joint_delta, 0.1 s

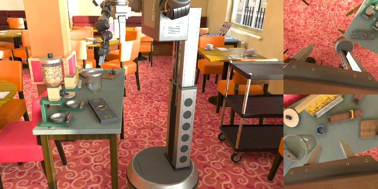R joints 86 57 -124 127 -60 -38 -3, 389 -385 195, 23 -10 -97, -39 -92 1, 60. L joints -16 131 12 114 -65 33 132, 406 488 517, 0 0 -100, 0 -100 0, 110. Torso joints 913. Base. Camera 584 1456 668, -25 -89 -37, -96 27 1

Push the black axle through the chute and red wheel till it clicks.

R467617502501566479373500 L500500500501500499501500 B500500500
